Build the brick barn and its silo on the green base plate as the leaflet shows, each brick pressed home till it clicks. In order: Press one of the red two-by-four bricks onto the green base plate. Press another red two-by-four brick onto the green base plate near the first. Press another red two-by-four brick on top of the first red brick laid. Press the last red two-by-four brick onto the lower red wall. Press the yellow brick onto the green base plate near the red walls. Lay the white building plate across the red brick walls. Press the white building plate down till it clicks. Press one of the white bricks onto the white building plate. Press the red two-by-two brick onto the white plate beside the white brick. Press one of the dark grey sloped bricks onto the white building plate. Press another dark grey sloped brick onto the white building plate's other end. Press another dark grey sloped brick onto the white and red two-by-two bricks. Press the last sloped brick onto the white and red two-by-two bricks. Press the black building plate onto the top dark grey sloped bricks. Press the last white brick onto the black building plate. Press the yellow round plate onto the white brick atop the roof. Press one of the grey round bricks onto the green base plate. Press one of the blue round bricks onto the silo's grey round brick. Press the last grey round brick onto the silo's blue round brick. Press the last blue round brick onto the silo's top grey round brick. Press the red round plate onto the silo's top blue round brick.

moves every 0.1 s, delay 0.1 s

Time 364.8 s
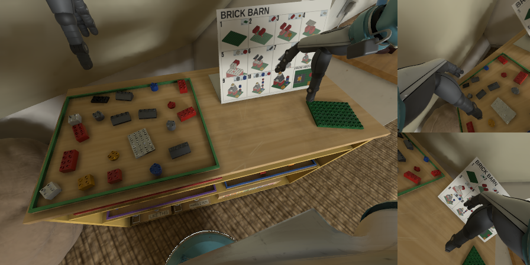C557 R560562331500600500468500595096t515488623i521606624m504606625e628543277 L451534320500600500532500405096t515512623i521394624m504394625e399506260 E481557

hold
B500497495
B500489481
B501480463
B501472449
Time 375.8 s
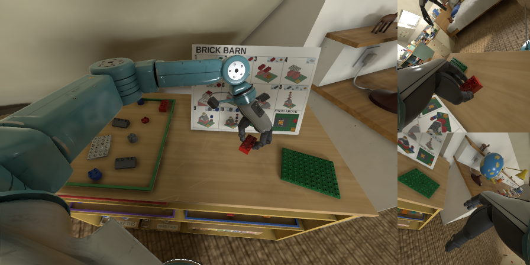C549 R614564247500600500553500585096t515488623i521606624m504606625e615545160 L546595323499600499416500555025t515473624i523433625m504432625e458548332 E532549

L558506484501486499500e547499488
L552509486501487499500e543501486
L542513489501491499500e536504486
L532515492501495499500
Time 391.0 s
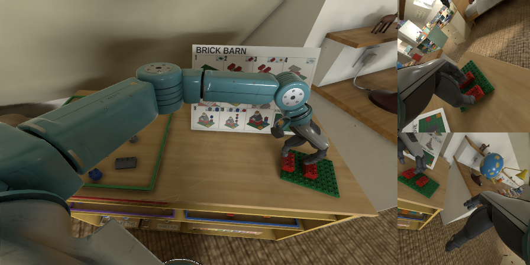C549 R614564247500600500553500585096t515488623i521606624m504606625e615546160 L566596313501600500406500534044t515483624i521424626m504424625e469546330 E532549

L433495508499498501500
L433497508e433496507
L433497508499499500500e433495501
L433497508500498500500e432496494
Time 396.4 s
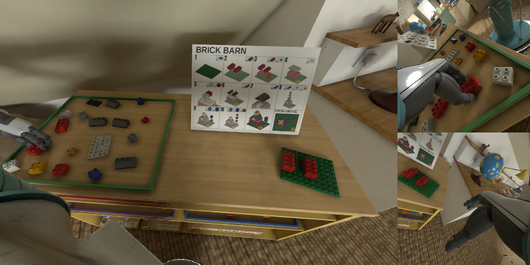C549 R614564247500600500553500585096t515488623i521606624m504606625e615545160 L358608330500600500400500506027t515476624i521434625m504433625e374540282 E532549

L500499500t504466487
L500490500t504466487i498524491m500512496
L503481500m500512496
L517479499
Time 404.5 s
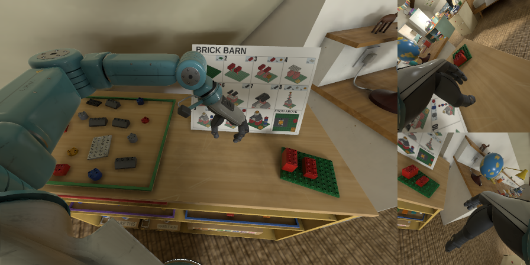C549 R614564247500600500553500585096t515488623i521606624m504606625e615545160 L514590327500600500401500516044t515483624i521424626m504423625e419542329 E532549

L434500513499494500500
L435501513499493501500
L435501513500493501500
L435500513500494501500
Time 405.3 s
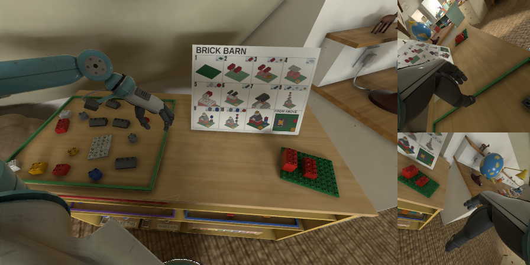C549 R614564247500600500553500585096t515488623i521606624m504606625e615546160 L458590338500600500400500497044t515483624i521424626m504423625e379536295 E532549

L435502513499494500500e484496466
L435502513500494500500e488495470
L435502513500493501500e491497475
L436502513500493501500e493499479
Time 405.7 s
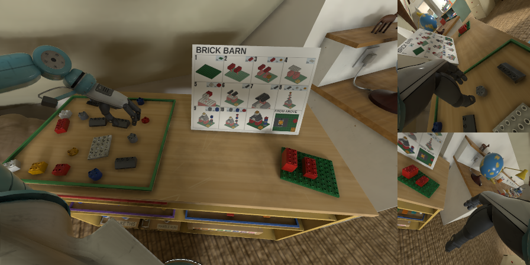C549 R614564247500600500553500585096t515488623i521606624m504606625e615545160 L430591343501600500401501487044t515483624i521424626m504423625e373534281 E532549

L435502513500494501500e496500487
L435504513500494501500e498501493
L436504513500494501500e500501499
L436504513500493501500e501503504
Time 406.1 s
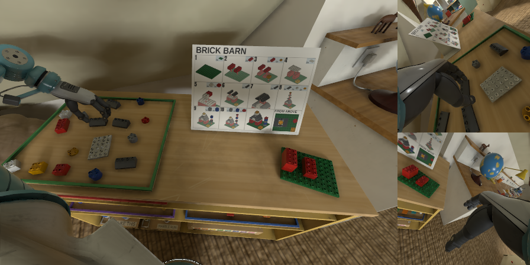C549 R614564247500600500553500585096t515488623i521606624m504606625e615545160 L402592349501600500402501478044t515483624i521424626m504423625e372535278 E532549

L437505513500493501500
L440507512500494501500
L446508511500495501500
L456508510
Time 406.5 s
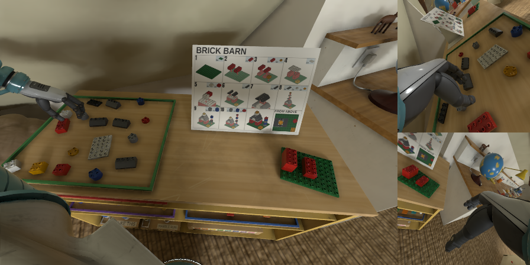C549 R614564247500600500553500585096t515488623i521606624m504606625e615545160 L377595353501600500405501469044t515483624i521424626m504423625e375537284 E532549

L465509508500499501500
L477510506500499501500
L487509504
L494505502
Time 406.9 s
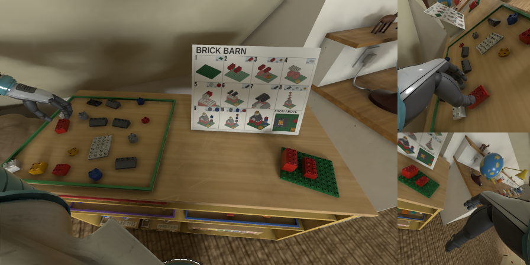C549 R614564247500600500553500585096t515488623i521606624m504606625e615545160 L366599356501600500405501468044t515483624i521424626m504423625e379539295 E532549

L498502501
hold
hold
hold
L498503500
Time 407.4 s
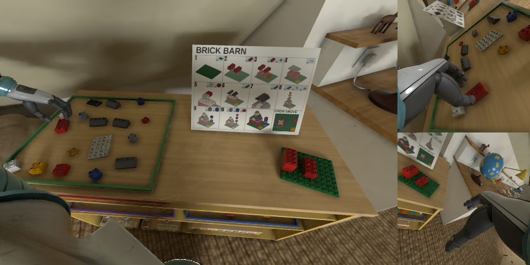C549 R614564247500600500553500585096t515488623i521606624m504606625e615545160 L365599356500600500405500468044t515483624i521424626m504423625e380539295 E532549

L496506499
L496509499
L496510499500499500500
L497512500
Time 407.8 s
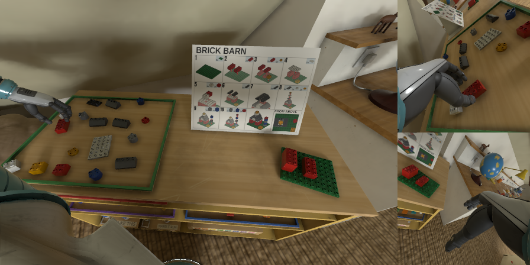C549 R614564247500600500553500585096t515488623i521606624m504606625e615545160 L364603356500600500405500467044t515483624i521424626m504423625e381540298 E532549

L499513500
L500511500
L500509500t500497500i500503500m500502500
L499506500t500494500i500506500m500504500
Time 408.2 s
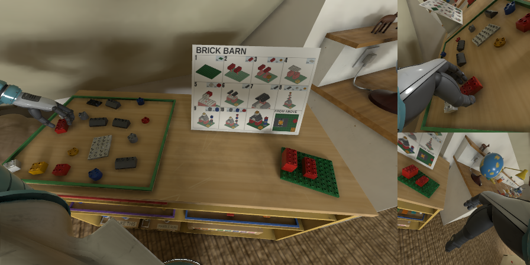C549 R614564247500600500553500585096t515488623i521606624m504606625e615545160 L363607356500600500406500467043t515482624i521425626m504424625e383542300 E532549

L500504500m500504500
L500502500t500495500i500506500m500504500
Lt500496500i500506500m500504500
Lt500496500i500506500m500504501
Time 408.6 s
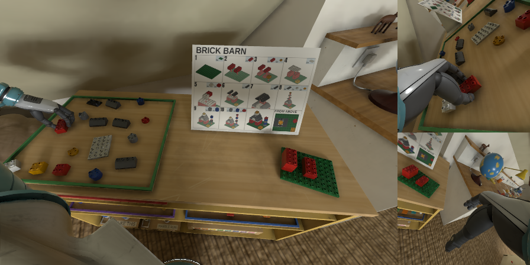C549 R614564247500600500553500585096t515488623i521606624m504606625e615545160 L363608356500600500406500467031t515477625i521432626m504429625e384542301 E532549

Lt500501500i500501500m500504501
Lt500501500m500505500
Lm500506499
Lt500498499i500503499m500501499
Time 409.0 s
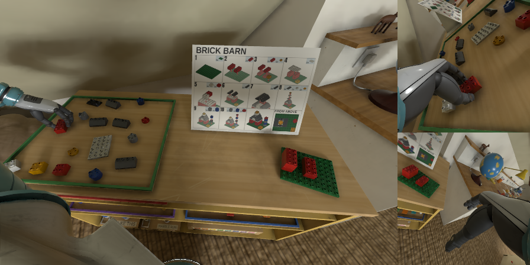C549 R614564247500600500553500585096t515488623i521606624m504606625e615545160 L363608356500600500406500467030t515478625i521433626m504434626e384542301 E532549

Lt501484496i500511497m501504498
L500498500t503471491i500518494m501507497
L501489500t504464487i499523492m501511496
L503481499i499523491
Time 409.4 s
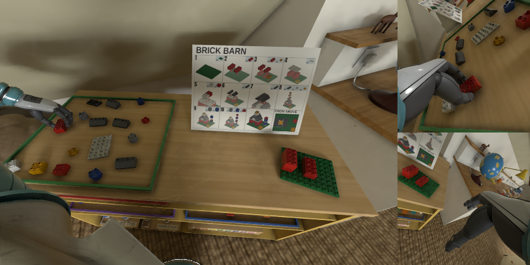C549 R614564247500600500553500585096t515488623i521606624m504606625e615545160 L363607356500600500406500467025t515475624i521435625m504434625e383541300 E532549

L513478497500501500500
L523479495m500511496
L533480494500502500500
L547484490500504500500e486497467
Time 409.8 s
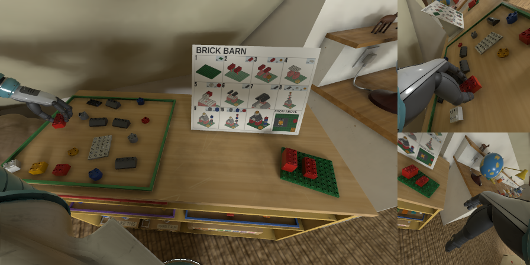C549 R614564247500600500553500585096t515488623i521606624m504606625e615545160 L372598354500600500405500469025t515475624i522435625m504434625e376537287 E532549

L559487488500505499500e489498470
L565489487500506499500e493496477
L567491486500507499500
L568494486500507499500
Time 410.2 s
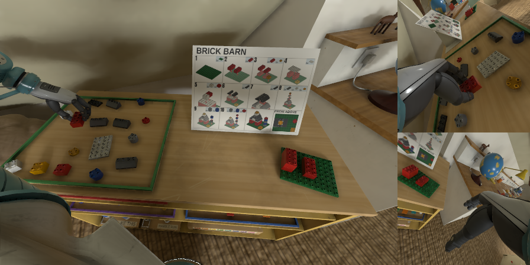C549 R614565247500600500553500585096t515488623i521606624m504606625e615545160 L398593349499600501403499476025t515475624i522435625m504434625e372536277 E532549

L567495485499507499500
L567496485499507499500
L568496486499507499500
L568497486499506499500
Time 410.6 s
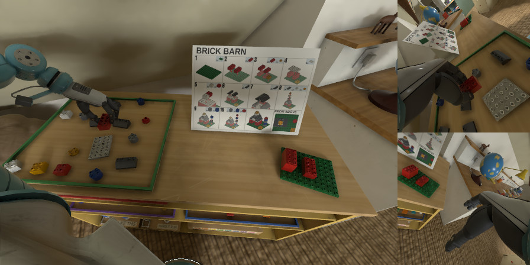C549 R614565247500600500553500585096t515488623i521606624m504606625e615545160 L427591343499600500401499486025t515475624i522435625m504434625e373535279 E532549

L567497486500506499500
L567497486500507499500e512507531
L567498486500507499500
L566498486500506499500
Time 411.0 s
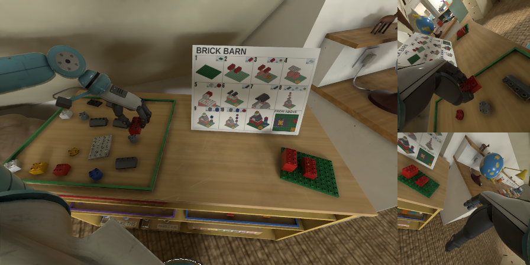C549 R614564247500600500553500585096t515488623i521606624m504606625e615545160 L455589337499600500400499496025t515475624i522435625m504434625e378536292 E532549

L566498486500506499500
L566498486500506499500
L566499486499506499500
L566499486500506499500
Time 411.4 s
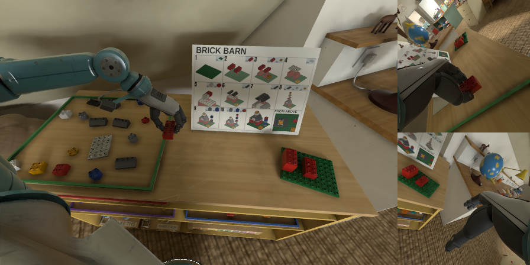C549 R614564247500600500553500585096t515488623i521606624m504606625e615545160 L484588331500600500400500505025t515475624i522435625m504434625e392540312 E532549

L566499487500506499500e555506542
L566499487500507499500e559503537
L566499487500507500500
L566500486500506500500
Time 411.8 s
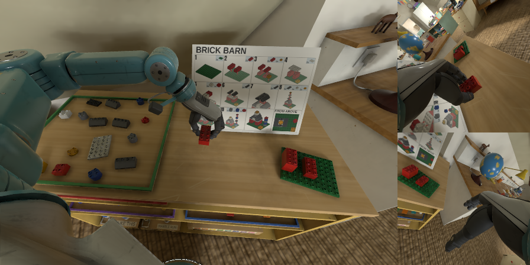C549 R614564247500600500553500585096t515488623i521606624m504606625e615545160 L512588326499600500401499515025t515475624i522435625m504434625e417542328 E532549

L566501486500506499500
L566501486501506499500e567501511
L566502487501506499500e568500505
L567502487500506499500e568501498
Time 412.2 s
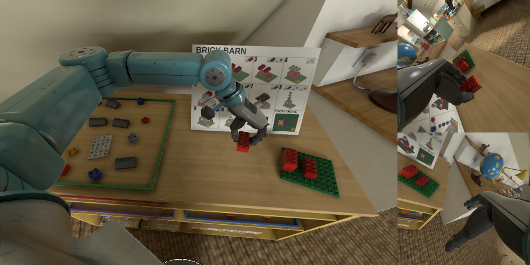C549 R614564247500600500553500585096t515488623i521606624m504606625e615545160 L541588320499600500403499523025t515475624i522435625m504434625e447543334 E532549

L566504487500507499500e568504491
L566505487500507499500e567504484
L564507487500506499500
L560509489501505499500
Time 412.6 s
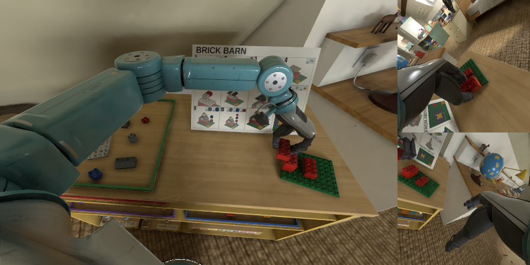C549 R614564247500600500553500585096t515488623i521606624m504606625e615545160 L569590314499600499406500533025t515475624i522435625m504434625e476544327 E532549

L553512491501504499500
L541517493
L528520495
L514519499
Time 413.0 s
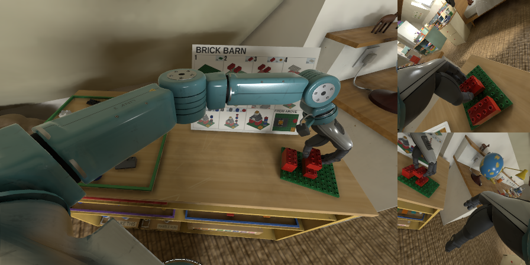C549 R614564247500600500553500585096t515488623i521606624m504606625e615545160 L587597310500600499407500536025t515475624i522435625m504434625e495548315 E532549

L505515501
Lt505466487
hold
hold
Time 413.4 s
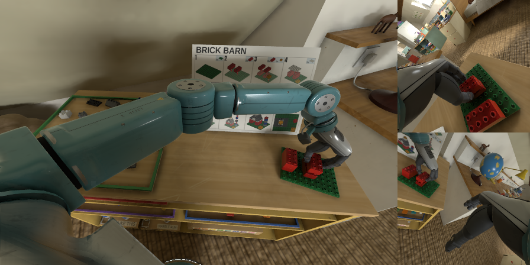C549 R614564247500600500553500585096t515488623i521606624m504606625e615545160 L588601310500600500407500536025t515475624i522435625m504434625e496550313 E532549

hold
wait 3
L500502500
L500504501500499500500
L500505500
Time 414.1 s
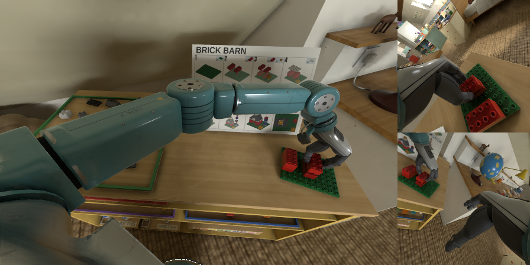C549 R614564247500600500553500585096t515488623i521606624m504606625e615545160 L588601310500600500407500536025t516475624i522435625m504434625e496550313 E532549

L500504500500499500500
L501502500500499500500
L502501501500499500500
L501501500500500500500
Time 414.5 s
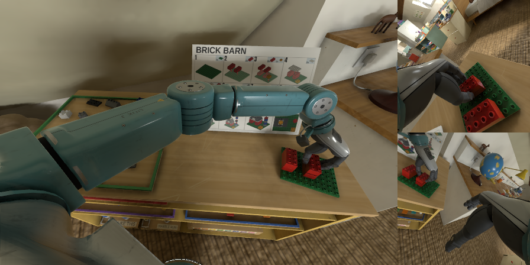C549 R614564247500600500553500585096t515488623i521606624m504606625e615545160 L589602310500600500406500534025t516475624i522435625m504434625e496551313 E532549

L500502498500502500500
L499504499
L499507500500500500500
L499509500500499501500
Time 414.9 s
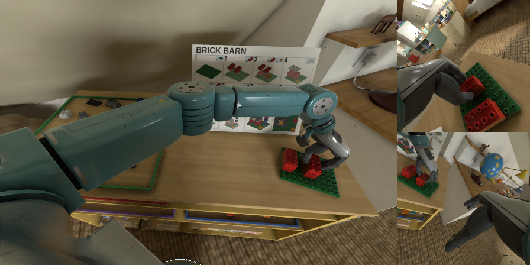C549 R614564247500600500553500585096t515488623i521606624m504606625e615545160 L589603310501600500407501536025t516475624i522435625m504434625e496551313 E532549

L499512500
L499515500
L498517500
hold
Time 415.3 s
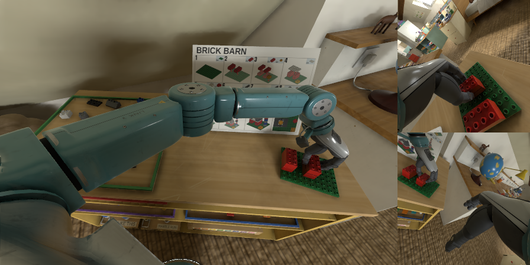C549 R614564247500600500553500585096t515488623i521606624m504606625e615545161 L589604310501600500406501535025t516475624i522435625m504434625e497552313 E532549

hold
L499507500t501482495i499511496m500506498e499499501
L499501501500500501500t501500500i500501500m500501500e500496501
L500500501t500501500i500499500m500499500e499498501
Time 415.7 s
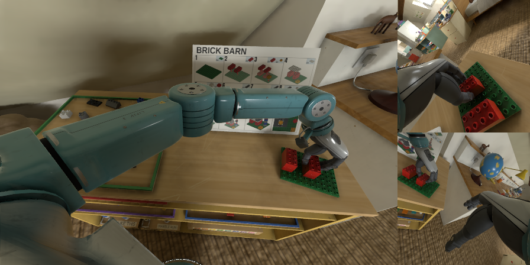C549 R614564247500600500553500585096t515488623i521606624m504606625e615545160 L589604310500600500406500535026t515475624i521435625m504434625e497551313 E532549

Lt500501500i500499500m500499500e499499500
Lt500501500i500498500m500498500
L500498500t500502500i500498500m500497500
L500490500t500507500i500492500m500492500
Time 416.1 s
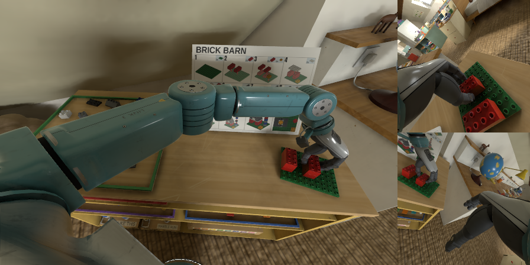C549 R614564247500600500553500585096t515488623i521606624m504606625e615545160 L589604310500600500406500535031t515478624i522432625m504432625e496551313 E532549

L498480500t500502500i500496500m500496500
L486477500t500504500i500494500m500494500
L470479501500499500500t500501500m500497500
L452485503500498500500
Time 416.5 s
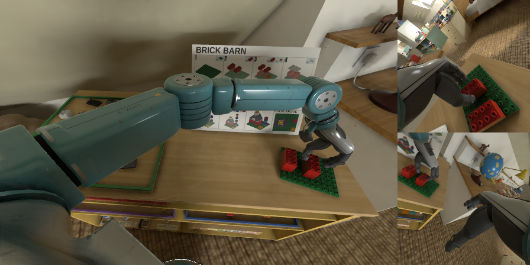C549 R614564247500600500553500585096t515488623i521606624m504606625e615545160 L585596310500600500406500535041t515482624i522426625m504425625e489547320 E532549

L439490504499498500500e440493534
L433493505499498500500e434493529
L432495506499498501500
L432497507499498501500
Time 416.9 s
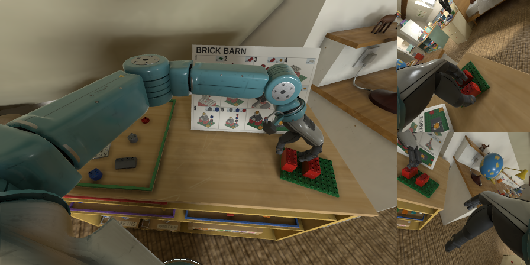C549 R614564247500600500553500585096t515488623i521606624m504606625e615546160 L559592312501600501405501532043t515483624i522424625m504424625e462544332 E532549

L432498509499498501500
L431499509e431497501
L431499510499499501500e431495494
L432499511500498501500
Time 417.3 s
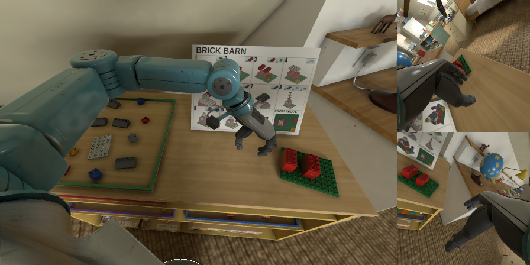C549 R614564247500600500553500585096t515488623i521606624m504606625e615546160 L530591316501600500404501529043t515483624i522424625m504424625e432543333 E532549

L432500511500498501500
L432500511499498501500
L432501511499497501500
L432501511500497501500
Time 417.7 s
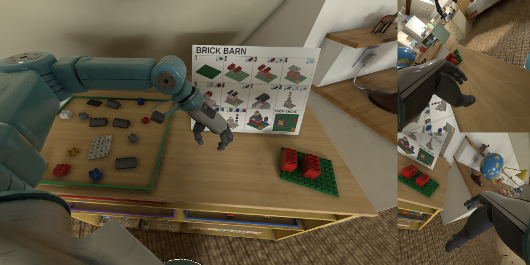C549 R614564247500600500553500585096t515488623i521606624m504606625e615546160 L501590320501600500403501526043t515483624i522424625m504424625e404542321 E532549

L432501510500496501500
L431501508499495501500
L431501506499494501500
L431501504500494501500e462490441
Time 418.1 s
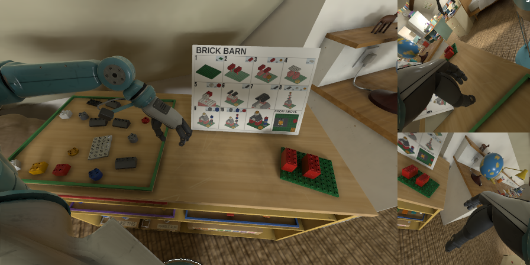C549 R614564247500600500553500585096t515488623i521606624m504606625e615546160 L472591324500600500402500519043t515483624i522424625m504424625e382537299 E532549

L431501502500493501500e470492440
L432502499500492500500
L432502496500492501500
L432502493500491501500
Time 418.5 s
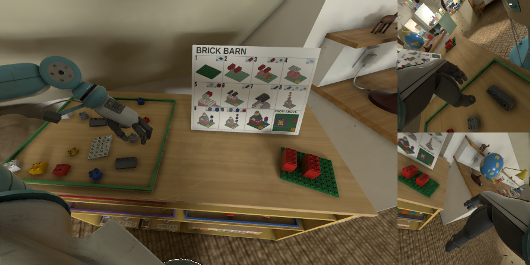C549 R614565247500600500553500585096t515488623i521606624m504606625e615545160 L443591324501600500400501508043t515483624i522424625m504424625e372533273 E532549

L432503491499491501500
L433503489499491500500e498500454
L434503486500491500500e501503458
L434504484500492501500e503503464
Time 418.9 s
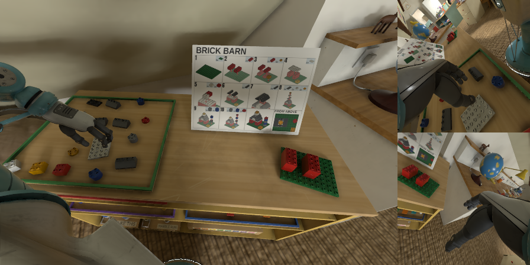C549 R614564247500600500553500585096t515488623i521606624m504606625e615545160 L414592319501600500400501495043t515483624i522424625m504424625e370532252 E532549

L435505484500492501500
L438506485499493501500
L443507486499494501500
L453508490
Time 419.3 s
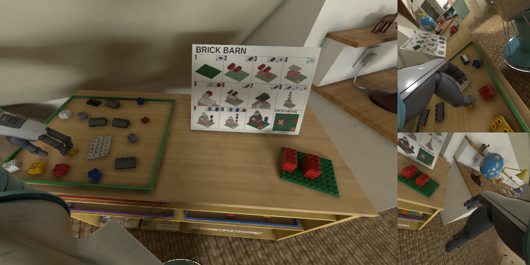C549 R614564247500600500553500585096t515488623i521606624m504606625e615545160 L387594312501600500401501484043t515483624i522424625m504424625e372533243 E532549

L463508494500498501500
L474509497
L484509498
L493506500
